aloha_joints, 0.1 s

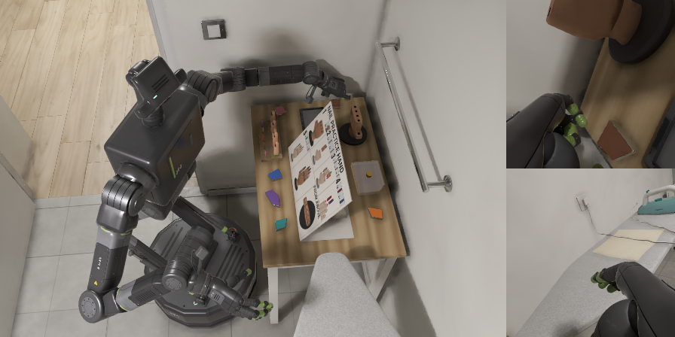R joints -1 47 14 137 -141 61 -93, 447 -282 294, 56 64 -52, 78 -62 8, 96, tips 15 -12 123, 21 106 124, 4 106 125, -13 107 122, -28 104 102. L joints -6 51 24 77 40 -49 -24, 374 707 39, -4 42 -91, -99 -11 0, 34, tips 15 -13 109, 15 -80 111, 6 -44 74, -10 -40 66, -22 -39 59. Torso joints 287. Base. Camera 671 -684 1525, -26 51 -82, 92 40 -5
[-0.104, 0.890, 0.422, 1.341, 0.704, -0.854, -0.422, 0.35, 0.015, -0.013, 0.109, 0.015, -0.080, 0.111, 0.006, -0.044, 0.074, -0.010, -0.040, 0.066, -0.022, -0.039, 0.059, -0.017, 0.824, 0.248, 2.394, -2.467, 1.058, -1.623, 1.00, 0.015, -0.012, 0.123, 0.021, 0.106, 0.124, 0.004, 0.106, 0.125, -0.013, 0.107, 0.122, -0.028, 0.104, 0.102, 0.287, 0.000, 0.000, 0.000]

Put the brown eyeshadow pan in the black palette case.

[-0.106, 0.891, 0.424, 1.339, 0.712, -0.854, -0.426, 0.35, 0.015, -0.014, 0.110, 0.015, -0.080, 0.111, 0.006, -0.044, 0.074, -0.010, -0.040, 0.066, -0.021, -0.039, 0.060, -0.017, 0.824, 0.248, 2.394, -2.468, 1.059, -1.623, 1.00, 0.015, -0.012, 0.123, 0.021, 0.106, 0.124, 0.004, 0.106, 0.125, -0.013, 0.107, 0.122, -0.028, 0.104, 0.102, 0.287, 0.000, 0.000, 0.000]
